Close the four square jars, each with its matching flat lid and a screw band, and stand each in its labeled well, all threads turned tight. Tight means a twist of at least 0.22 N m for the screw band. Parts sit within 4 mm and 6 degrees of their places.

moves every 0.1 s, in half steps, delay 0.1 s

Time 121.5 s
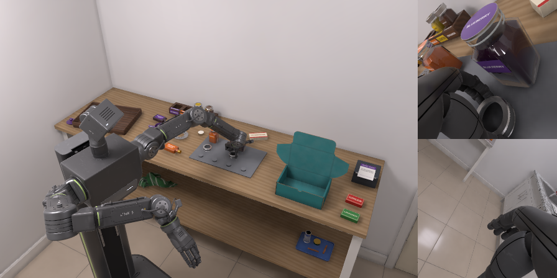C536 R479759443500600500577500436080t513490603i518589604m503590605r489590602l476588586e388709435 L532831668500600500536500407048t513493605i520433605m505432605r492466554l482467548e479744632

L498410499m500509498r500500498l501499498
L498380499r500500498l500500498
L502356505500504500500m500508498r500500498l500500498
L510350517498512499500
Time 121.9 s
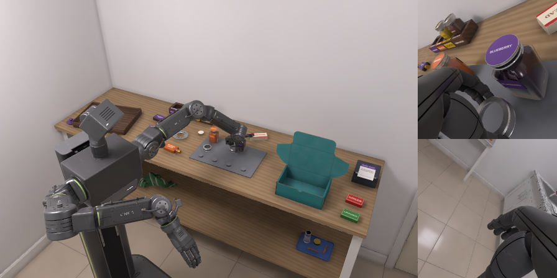C536 R479759443500600500577500436080t513490603i518589604m503590605r489590602l476588586e388709435 L532818668500600501536500407047t513493605i520434605m505434605r492466551l482466546e478735632

L530380541498534499500t500484498r500500498l500500498
L549424564498556499500
L558468574500562500500
L554496568502556501500r500499498l500499499
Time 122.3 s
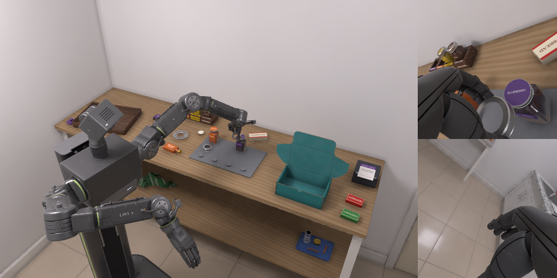C536 R479759442500600500577500436080t513490603i518589604m503590605r489590602l476588586e388709435 L536802673501600499523499403047t513493605i520434605m505434605r492466549l482466544e475724631

L536504548502538501500
hold
L504502510
hold
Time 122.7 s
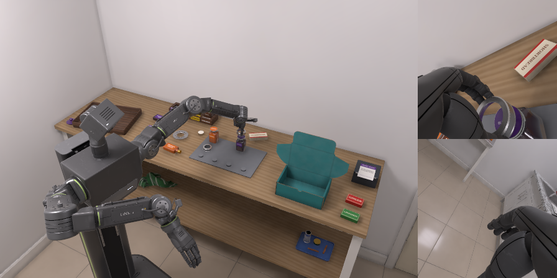C536 R479759443500600500577500436080t513490603i518589604m503590605r489590602l476588586e388709435 L543801682499600499498499400047t513493604i520434605m505434605r492466548l482465543e476730633

L497500501501500498500t501484499r500499499l500499500
hold
L497502501
L497516501
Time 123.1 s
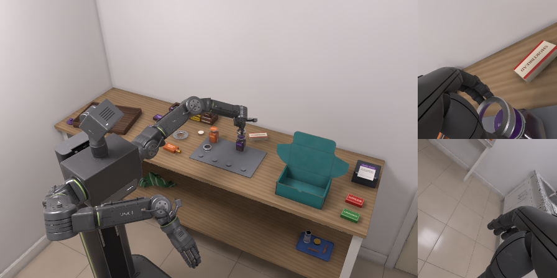C536 R479759443500600500577500436080t513490603i518589604m503590605r489590602l476588586e388709435 L543802682500600500498500400047t513494604i520434605m505434605r492465547l482465543e476730633

L497532501
L497540501
L497538501
L497530501
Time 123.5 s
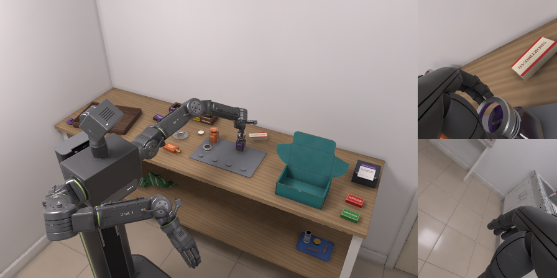C536 R479759443500600500577500436080t513490603i518589604m503590605r489590602l476588586e388709435 L544806682500600500498500400047t513494604i520434605m505434605r492465547l481465543e476733633

L496522500
L496514500
L496510498500502500500
L496506498500516500500
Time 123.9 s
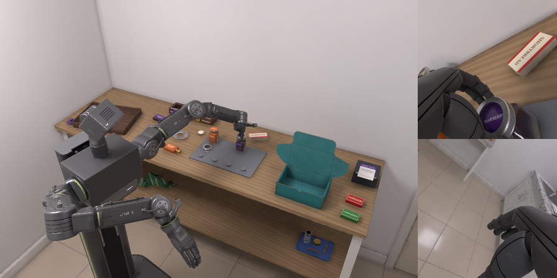C536 R479759443500600500577500436080t513490603i518589604m503590605r489590602l476588586e388709435 L544810682500600500498500400047t513494604i520434605m505434605r492465547l481465543e477736633

L498502499500536500500
L498502499500564500500
L498502499500586500500
L498502499500600500500
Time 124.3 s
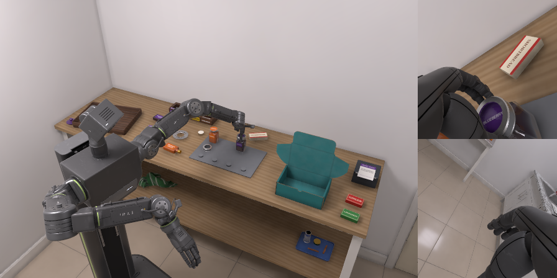C536 R479759442500600500577500436080t513490603i518589604m503590605r489590602l476588586e388709435 L544810682500600500483500401047t513494605i520434605m505434605r492465547l481465543e476733634

L496502498500606500500
L496502498500606500500
L496500498500604500500
L497502501501594498500
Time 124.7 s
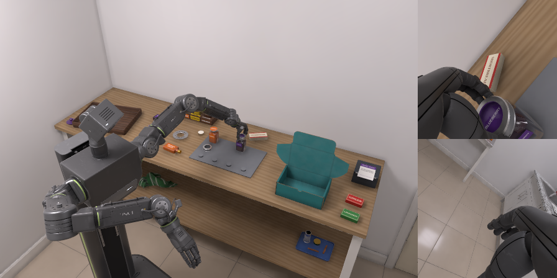C536 R479759442500600500577500436080t513490603i518589604m503590605r489590602l476588586e388709435 L544811682499600499430499429047t514493605i520434605m505434605r492465547l481465543e470729637

L498502499501584498500
L499502497501560498500
hold
L499502497500516500500
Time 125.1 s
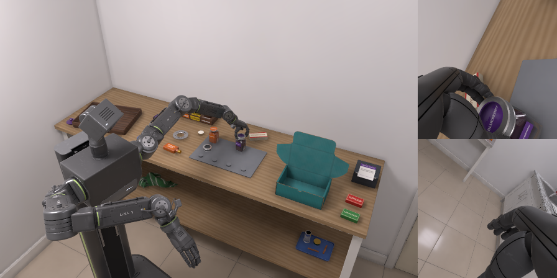C536 R479759443500600500577500436080t513490603i518589604m503590605r489590602l476588586e388709435 L544811682500600500407500463047t514494605i520434605m505434605r492465547l481465543e461736644

hold
hold
hold
L498484499500502500500
L496466498500504500500
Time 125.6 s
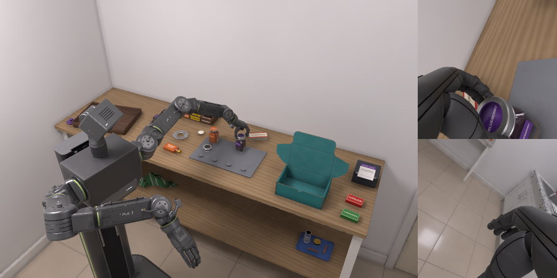C536 R479759443500600500577500436080t513490603i518589604m503590605r489590602l476588586e388709435 L544811682500600500405500468047t513494605i520434605m505434605r492465547l481465543e460738645

L494436498500506500500
L490410498500510500500
L483390499500514500500
L476380501500516500500
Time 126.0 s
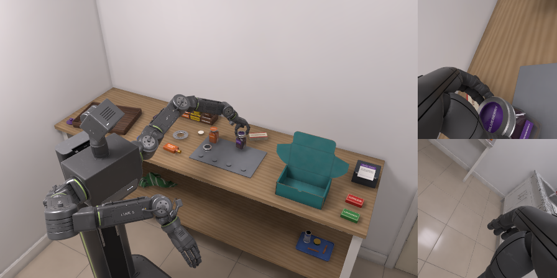C536 R479759443500600500577500436080t513490603i518589604m503590605r489590602l476588586e388709435 L544804682500600500405500470047t513494605i520434605m505434605r492465547l482465543e458735646

L462382502500518500500
L450392501500516500500e444456509
L441418501498514499500e438462509
L439444500498510499500e445468507
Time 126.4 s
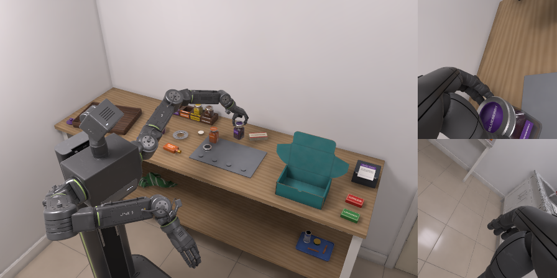C536 R479759443500600500577500436080t513490603i518589604m503590605r489590602l476588586e388709435 L540787682500600500402500479047t513494605i520434605m505434605r492465547l481465543e450729647

L454470500
L472486499
Lt499484499m500507499r500499500
hold
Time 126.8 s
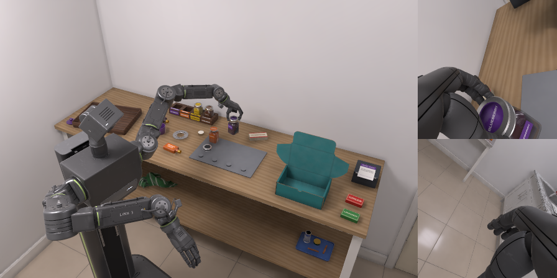C536 R479759443500600500577500436080t513490603i518589604m503590605r489590602l476588586e388709435 L532780682500600500401500483047t513494605i520434605m505434605r492465547l481465543e443725648

hold
hold
hold
hold
